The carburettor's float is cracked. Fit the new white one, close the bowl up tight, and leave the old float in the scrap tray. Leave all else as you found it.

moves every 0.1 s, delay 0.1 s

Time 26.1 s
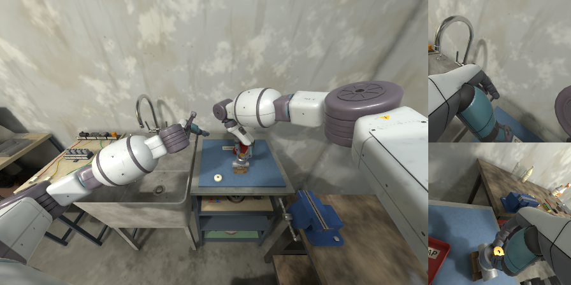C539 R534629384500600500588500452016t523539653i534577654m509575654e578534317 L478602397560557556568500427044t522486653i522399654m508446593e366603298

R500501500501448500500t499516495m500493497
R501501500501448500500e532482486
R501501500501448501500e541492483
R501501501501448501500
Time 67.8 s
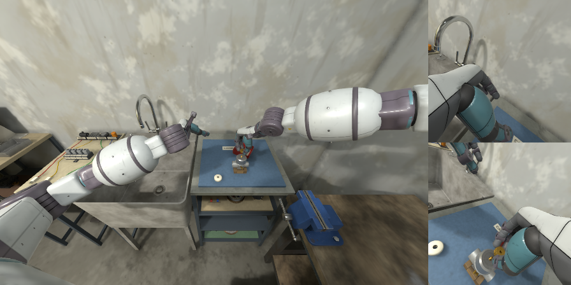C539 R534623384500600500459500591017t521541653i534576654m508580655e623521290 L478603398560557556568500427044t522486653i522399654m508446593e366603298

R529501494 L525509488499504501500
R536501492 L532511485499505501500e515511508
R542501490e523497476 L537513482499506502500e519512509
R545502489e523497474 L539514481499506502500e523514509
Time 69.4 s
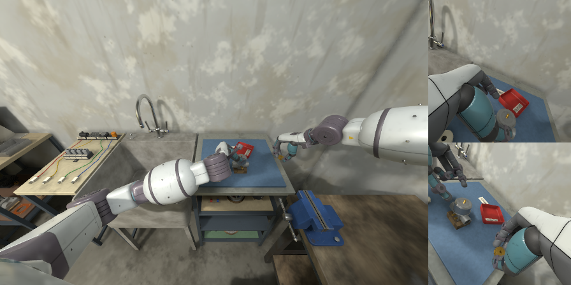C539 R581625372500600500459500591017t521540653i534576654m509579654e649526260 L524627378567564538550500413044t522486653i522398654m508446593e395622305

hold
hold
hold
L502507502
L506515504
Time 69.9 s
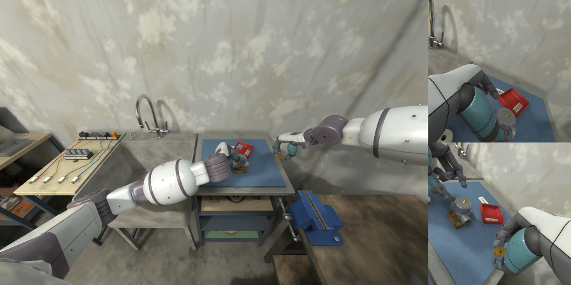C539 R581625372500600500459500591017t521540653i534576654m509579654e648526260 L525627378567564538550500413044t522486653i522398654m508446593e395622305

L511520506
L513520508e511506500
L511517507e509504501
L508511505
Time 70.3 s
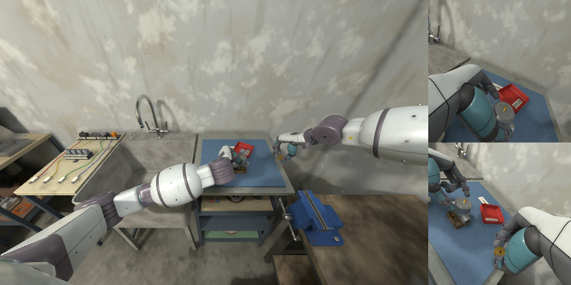C539 R581625373500600500459500591017t521540653i534576654m509579654e648526260 L530636381567564538550500413044t522486653i522398654m508446593e400625304

L504506502
hold
L500500500
hold
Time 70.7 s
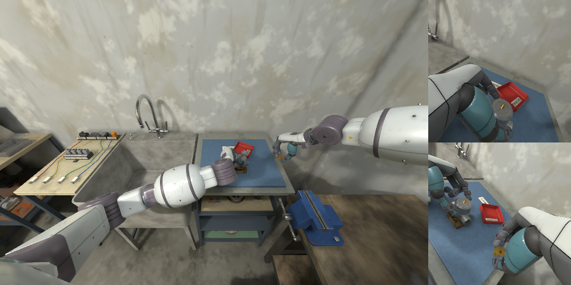C539 R581625373500600500459500591017t521540653i534576654m509579654e648526261 L531638382567564538550500413044t522486653i522398654m508446593e401626304

Lt500497500i500502500
Lt500494500i500505500
hold
Lt500495500i500505500
Lt500496500i500505500
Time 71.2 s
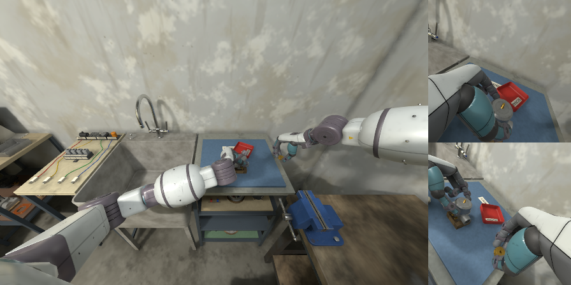C539 R581625373500600500459500591017t521540653i534576654m509579654e648526260 L531638382567564538550500413036t522481653i522403655m508446593e401626304

Lt500496500i500505500
Lt500497500i500505500
Li500503500
Lt501492499i501508499m500500497
Lt501485498i502514498m500500496
L500498500t501484497i502516497m500500496
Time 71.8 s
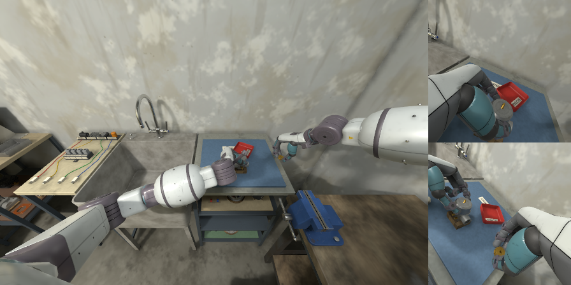C539 R581625373500600500459500591017t521540653i534576654m509579654e648526260 L531638382567564538550500413031t522478653i522407655m508446591e401626304

L500491500t501483497i502518497m500500496
L500482500m501500496
L500477500m501500496e500492509
L499475499m500500496e499490510
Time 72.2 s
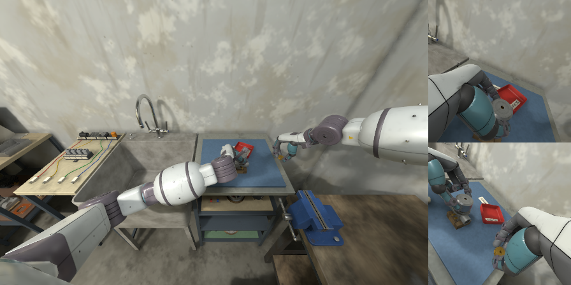C539 R581625373500600500459500591017t521540653i534576654m509579654e648526260 L531633382567564538550500413030t522477653i522408655m509446585e401625305

L492474500500499500500e495490507
L483474499500498500500m500500496e489490503
L467483499500495500500e477491496
L455496498500494500500e467493487
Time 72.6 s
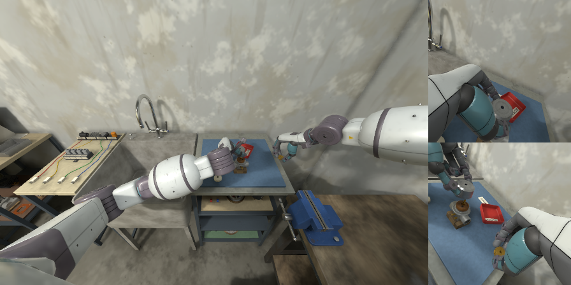C539 R580625373500600500459500591017t521540653i534576654m509579654e648526260 L523621382565564541553500415030t522477653i522408655m509446580e396620307

L457517498500494500500m500499498e466500479
L467535498500495500500e474505476
L479548499e483510477
L489552500500498500500e490512479
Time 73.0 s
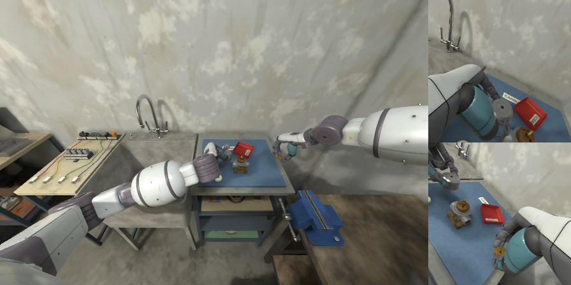C539 R581625373500600500459500591017t521540653i534576654m509579654e649526261 L508634381562564545559500419030t521477653i522408655m509445578e384622298

L494549500e496513482
L497541500e500511486
Rt501508498m500493497 L499532499e501509490
L500521499e502506494
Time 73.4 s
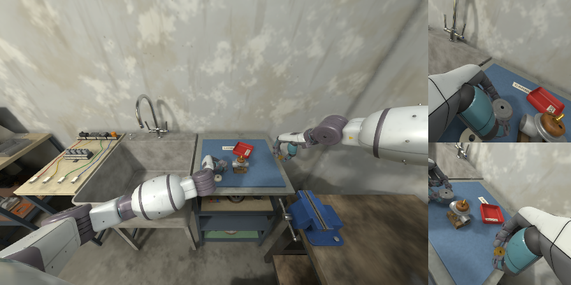C539 R581625372500600500459500591017t521540653i534576654m509579654e648526260 L506653381562564546560500420030t521477653i522408655m509445578e383626292

L500510500
hold
hold
Lt501487498i502513498
Lt500496500i500504500
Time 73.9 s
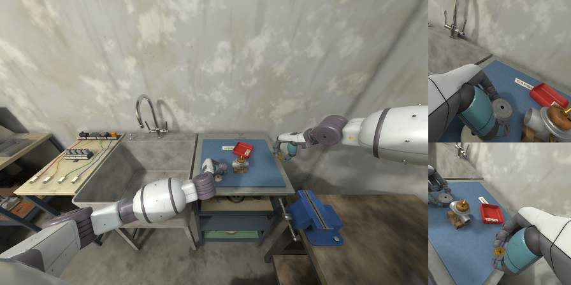C539 R581625373500600500459500591017t522540653i534576654m509578654e648526261 L506655381562564546560500420032t521478653i521407655m509445578e383627291

Lt500501500i500499500
hold
L500500500499499499500t500501500
L499499500i500499500
L496492497500500500500t500503500i500497500
L493483494t500506500i500493500m500501504
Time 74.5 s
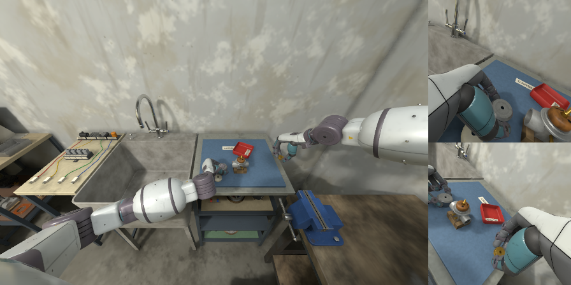C539 R580625372500600500459500591017t522540653i534576654m509578654e648526260 L505654380562564546560499420035t521480653i522405655m509445578e383627290

L493473492500501502500t500507500i500493500m500500507e490488506
L498466492499502503500m500500507e494485512
L511460495497503505500m500500508e508486522
L525459498495505507500m500500507e523488532
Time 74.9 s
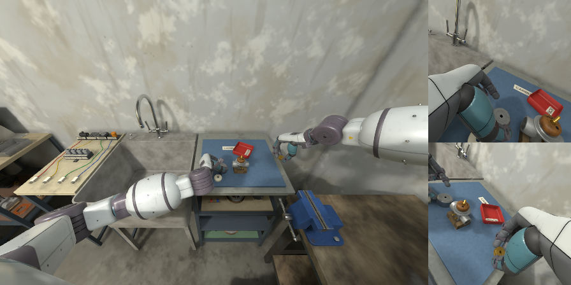C539 R581625373500600500459500591017t522540653i534576654m509578654e649526261 L505640378560567544558500419044t521486653i521398655m509445587e382622296

L532459500494506509500m500500506e533488538
L532461501494505509500e537487538
L531467502494505509500e538487534
L529479502495505508500e535489528
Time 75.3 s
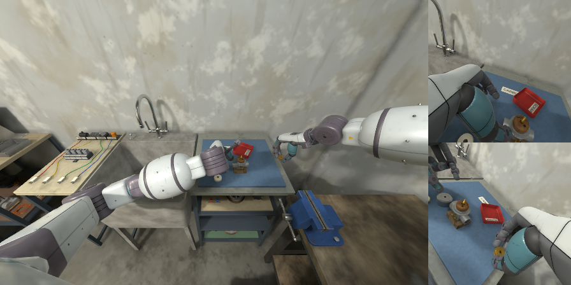C539 R580625373500600500459500591017t522540653i534576654m509578654e648526260 L518624377554578533552500414045t521487653i522398655m509445593e396616311

L521498503497503504500e523497514
L511513504e510504502
L504512503500500500500
hold
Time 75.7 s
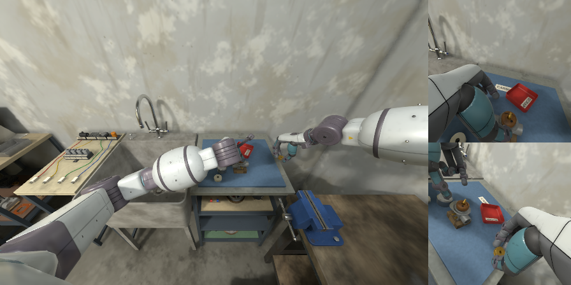C539 R580625372500600500459500591017t522540653i534576654m509578654e648526260 L525626378551581529550500413045t521487653i522398655m509445593e403616314

hold
L500500499
hold
hold
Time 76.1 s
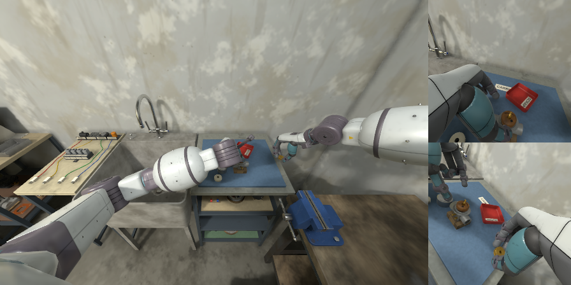C539 R581625372500600500459500591017t522540653i534576654m509578654e648526260 L525626378551581529550500413045t521487653i522398655m509445593e403616314

L503508503t500498500i500502500
L507516505t500495500i500505500
L511522507
L513523508t500496500i500504500e510507498
L511520506t500499500e508505499
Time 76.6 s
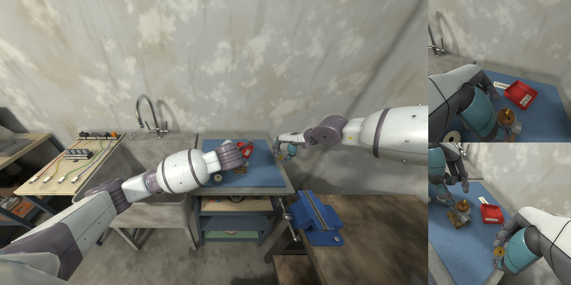C539 R581625372500600500459500591017t522540653i534576654m509578654e648526260 L528634381551581529550500413038t521483653i522402655m509445593e407619313

L508514504t500494499i500507499m500500498
Lt500498500i500501500m499500500
L500501501t500496500i500504500
Rt499509498m500494498 Lt500501500i500497500m500500501
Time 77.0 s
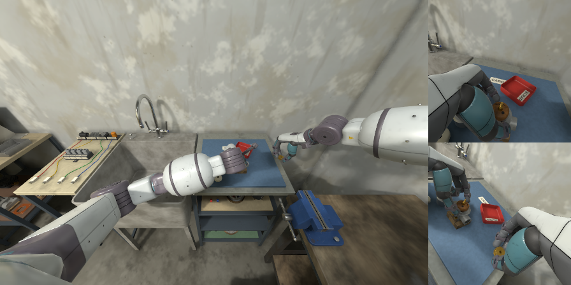C539 R581625372500600500459500591017t522540653i534576654m509578654e648526260 L531639382551581529550500413033t521479653i522406654m508445592e408621313

L500501500
hold
hold
Lt500496500i500503500
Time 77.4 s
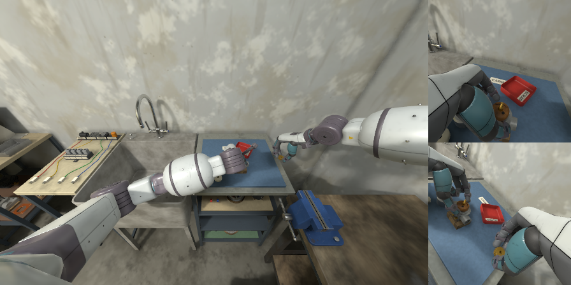C539 R581625372500600500459500591017t521540653i534576654m509579654e648526260 L531639382551581529550500413034t521479653i522404654m509445592e409621313

Lt500495500i500504500
Lt500495500i500504500
Lt500496500i500504500
Lt500497500i500504500
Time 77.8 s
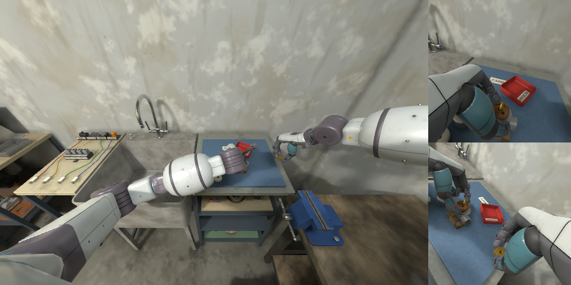C539 R581625372500600500459500591017t521540653i534576654m509579654e648526260 L531639382552581529550500413027t521474653i522409654m509445592e409621313

Lt500497500i500504500
Lt500497500i500504500
Lt500496500i501504500
Lt500499500i500501500
Lt500495499i500504499m500500499
Lt501491498i501509498m500501496
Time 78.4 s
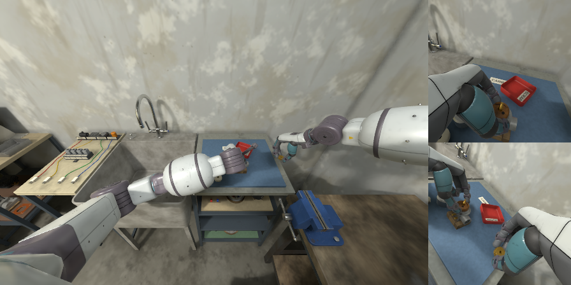C539 R581625372500600500459500591017t521540653i534576654m509579654e648526260 L531639382551581529550500413023t522472653i522412655m509445592e409621313

Lt501489498i502510498
L500495500t500489498i501511498m500500496
L500487500i501511498m500500496
L500480500m500500496
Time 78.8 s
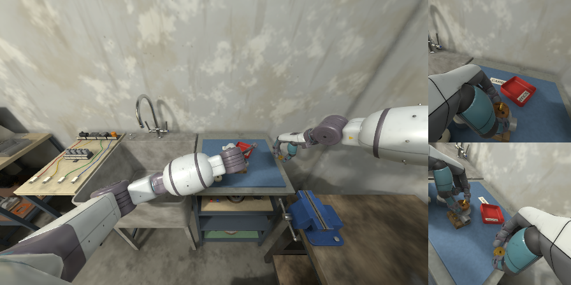C539 R581625372500600500459500591017t521540653i534576654m509579654e648526260 L531637382551581529550500413021t522470653i522413654m509446588e409621313

L500478500t501489498m500500496e501491508
L501475503e503488511
L503471510500501500500m500500496e506486513
L507470520500502500500e510484515
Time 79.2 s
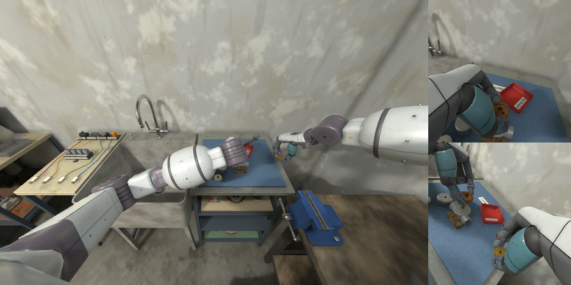C539 R581625373500600500459500591017t521540653i534576654m509579654e648526261 L532625384552580529549500413021t522470653i522413654m509446583e410616318

L511471532500504500500m500499497e514482518
L515478540500505500500e516482517
L516490545500505500500e518485515
L516502547500504500500e518489511
